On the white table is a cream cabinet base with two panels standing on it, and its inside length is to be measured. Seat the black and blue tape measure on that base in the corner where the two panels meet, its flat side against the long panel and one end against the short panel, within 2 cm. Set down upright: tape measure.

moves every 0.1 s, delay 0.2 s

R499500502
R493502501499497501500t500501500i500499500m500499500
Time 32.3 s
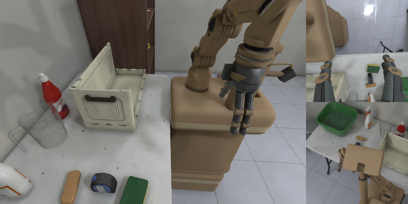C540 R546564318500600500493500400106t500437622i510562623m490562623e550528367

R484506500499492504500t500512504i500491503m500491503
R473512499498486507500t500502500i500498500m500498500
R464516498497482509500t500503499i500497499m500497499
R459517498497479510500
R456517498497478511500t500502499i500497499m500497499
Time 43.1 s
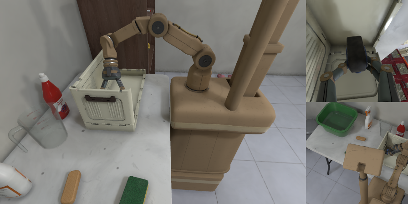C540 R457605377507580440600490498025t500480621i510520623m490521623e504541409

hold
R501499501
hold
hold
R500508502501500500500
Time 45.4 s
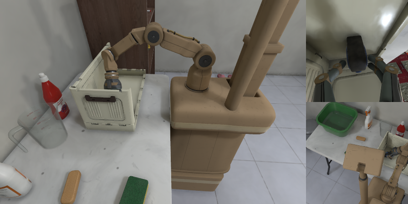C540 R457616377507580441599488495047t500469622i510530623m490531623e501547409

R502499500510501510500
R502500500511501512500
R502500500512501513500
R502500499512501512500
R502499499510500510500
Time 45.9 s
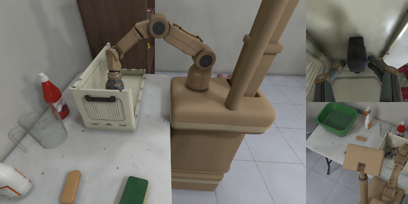C540 R457616377491589455600506493047t500469622i510530623m490531623e508535404

R501499500507500508500
hold
R500500501501500501500
hold
Rt500503501i500497500m500497500
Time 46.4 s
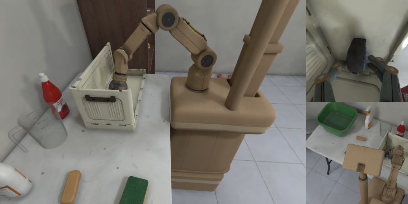C540 R458616376478592467598521494047t500469622i510530623m490531623e512531401

Rt500505501i500495500m500495500
Rt500505500i500495500m500495500
Rt500505500i500495500m500495500
Rt500505500i500495500m500495500
Rt500505500i500495500m500495500
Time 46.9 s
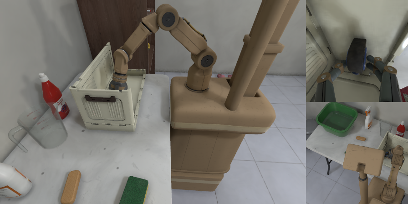C540 R458616376478592467598521494038t500474622i510526623m490526623e512531401

Rt500505500i500495500m500495500
Rt500500499i500498500m500495500
Rt500499500i500500499m500495500
Rt500509497i500494498m500495498
Rt500525491i500483495m500486495
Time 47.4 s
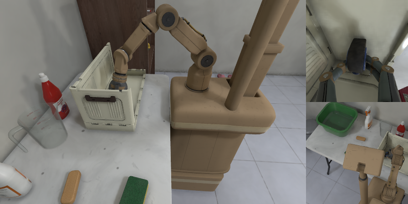C540 R458616376478592467598521494031t500476622i510522624m490520624e512531401

Rt500535482i500475490m500477490
Rt500535480i500472488m500473488
hold
Rt500533481m500473487
Rt500533482i500471487m500472487
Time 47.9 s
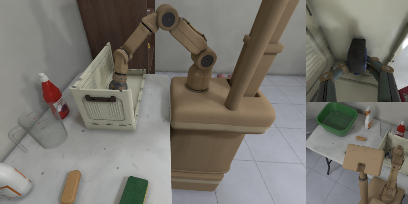C540 R458616376478592467598521494026t500480621i510521623m490520623e512531401

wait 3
R500501501
hold
hold
R496496499500500501500
R491490497500500503500
R483488494501500508500
R476490491501499512500
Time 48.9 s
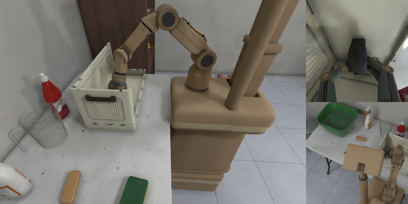C540 R455613375475591467597525494026t500480621i510521623m490520623e512531401

R473498489501499513500
R474506490501500511500
R482510493500500507500
R490510497t500526488i500477491m500478491
R495505499t500509497i500492498m500492498
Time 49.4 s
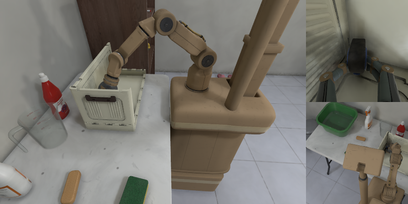C540 R443615370460586469591541496026t500480621i510521623m490520623e509536397

R499502500t500499500i500501500m500501500
Rt500499500i500501500m500501500
Ri500501500m500502500
Ri500501500m500501500
R500501501
